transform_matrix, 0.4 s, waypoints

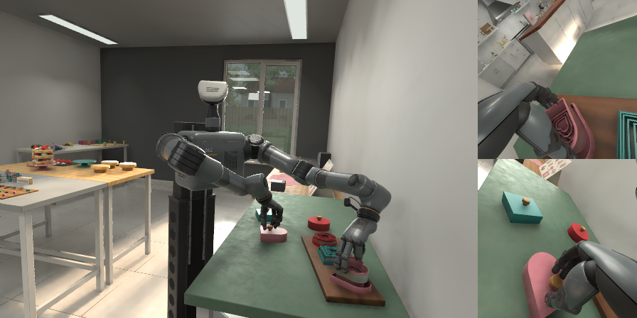R 306 135 59, -2 -1 -100, -1 100 -1, 33, tips 17 22 123, 26 72 125, 6 72 124, -13 40 67. L 696 92 80, 1 1 -100, -8 100 0, 84, tips 17 3 124, 28 -97 125, 6 -98 125, -14 -43 57. Base. Camera 1103 -687 481, -77 62 -13, 62 78 5
right matrix: -1.000 -0.014 -0.018 0.306 -0.014 1.000 -0.006 0.135 0.018 -0.006 -1.000 0.059; gripper: 0.033; thumb: 0.017 0.022 0.123; index: 0.026 0.072 0.125; middle: 0.006 0.072 0.124; ring: -0.013 0.040 0.067
left matrix: -0.997 -0.079 0.012 0.696 -0.079 0.997 0.006 0.092 -0.012 0.005 -1.000 0.080; gripper: 0.084; thumb: 0.017 0.003 0.124; index: 0.028 -0.097 0.125; middle: 0.006 -0.098 0.125; ring: -0.014 -0.043 0.057
base: 0.000 0.000 0.000

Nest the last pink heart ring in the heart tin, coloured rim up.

right matrix: -1.000 -0.015 -0.018 0.306 -0.014 1.000 -0.006 0.135 0.018 -0.006 -1.000 0.056; thumb: 0.017 0.022 0.124; index: 0.026 0.072 0.124
left matrix: -0.996 -0.088 0.011 0.695 -0.088 0.996 0.006 0.090 -0.012 0.005 -1.000 0.063; gripper: 0.069; thumb: 0.018 -0.011 0.126; index: 0.028 -0.089 0.126; middle: 0.006 -0.092 0.125; ring: -0.013 -0.042 0.056
